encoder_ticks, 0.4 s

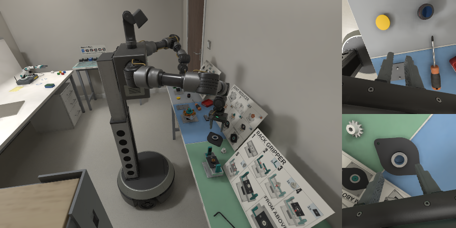R joints 93 32 -119 91 -62 2 -87, 544 -282 96, 0 0 -100, -82 57 0, 60. L joints 95 42 -119 122 -66 -10 55, 420 286 116, 0 0 -100, 93 -37 0, 22. Torso joints 804. Base. Camera 167 -1154 818, 8 83 -55, 99 -12 -4
3102,2412,690,3079,1343,2071,1064,60,3128,2523,693,3433,1300,1932,2673,22,804,0,0,2048

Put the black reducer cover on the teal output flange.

3057,2398,681,3038,1375,2053,1042,60,3128,2523,693,3433,1300,1933,2673,22,804,0,0,2048
